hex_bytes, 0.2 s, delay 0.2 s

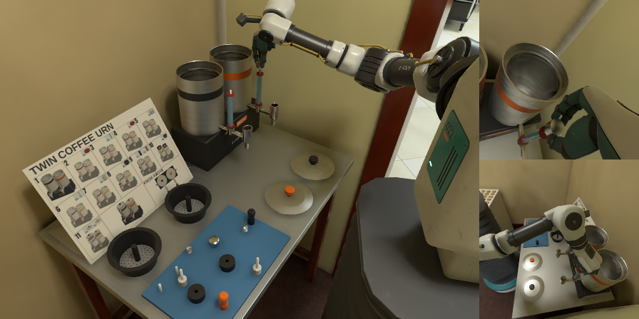R 71 505 1115, 0 100 0, -23 0 97, 19, tips 15 30 124, 24 64 125, 5 63 125, -10 43 56, -22 42 51. Base. Camera 833, 0 64 77, 100 -1 0

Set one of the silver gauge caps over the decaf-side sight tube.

80480782E800800800F56800800800800800800800800800800800800800800800800800800
